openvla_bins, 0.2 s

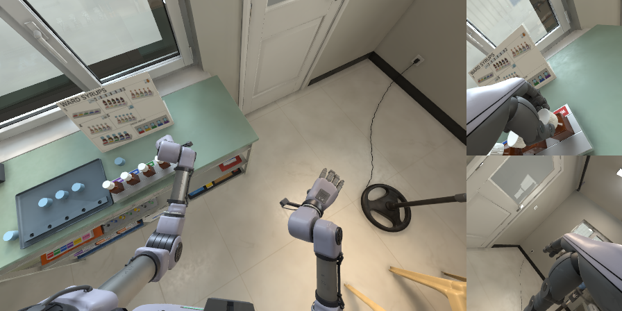R 325 111 677, 42 0 91, 49 -84 -22, 96, tips 15 -12 123, 26 105 124, 5 106 125, -16 106 122, -40 102 103. L -279 -27 849, 0 37 93, 57 76 -30, 26, tips 16 -27 124, 22 -67 125, 5 -68 125, -11 -40 59, -27 -38 54. Base. Camera 916, 0 -36 -93

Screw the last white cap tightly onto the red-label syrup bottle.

128 128 128 128 128 128 255 128 128 128 128 128 128 128 128 128 128 128 128 128 128 128 128 128 128 128 156 201 29 128 128 128 128 128 128 128 128 128 128 128 128 128 128 128 128 128 128
